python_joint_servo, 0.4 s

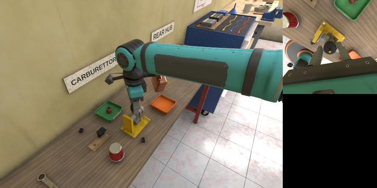R joints -36 -3 103 0 79 128, 518 335 118, 0 1 -100, 100 -3 0, 45. Camera 72 421 563, 74 -19 -64, -26 -97 -1
arm.servo_j([-0.630, -0.050, 1.799, 0.006, 1.387, 2.227])
arm.gripper.move(0.045)

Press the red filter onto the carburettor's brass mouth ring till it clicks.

arm.servo_j([-0.637, -0.052, 1.755, -0.006, 1.439, 2.234])
arm.gripper.move(0.066)
